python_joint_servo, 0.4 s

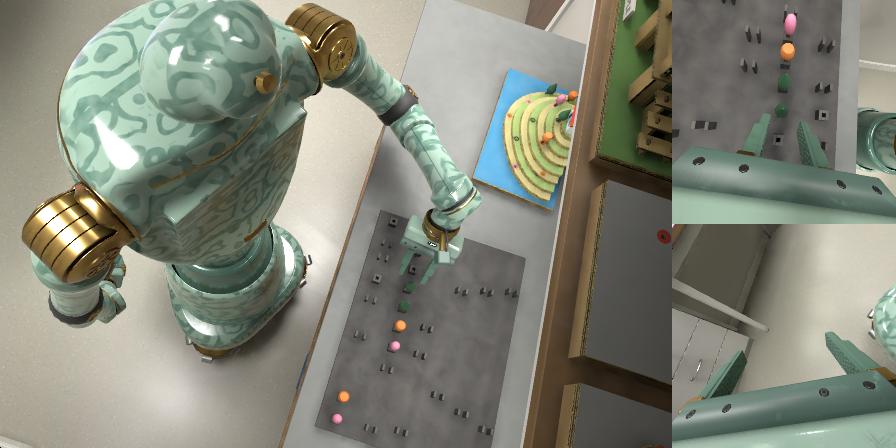R joints -2 21 -98 29 -83 51 26, -215 -260 529, -81 25 -53, 53 71 -47, 110. L joints 24 34 -21 117 94 -111 4, 435 176 901, 18 -45 -88, -94 -33 -2, 39. Torso joints 342. Base. Camera 425 -224 1945, -16 32 -93, 73 68 11
right.servo_j([-0.035, 0.359, -1.708, 0.506, -1.455, 0.889, 0.455])
right.gripper.move(0.110)
left.servo_j([0.419, 0.591, -0.362, 2.037, 1.640, -1.942, 0.071])
left.gripper.move(0.039)
torso.move(0.342)
base.move(0.000, 0.000, 0.000)

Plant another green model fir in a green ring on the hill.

left.servo_j([0.448, 0.588, -0.376, 2.030, 1.652, -1.953, 0.092])
left.gripper.move(0.035)
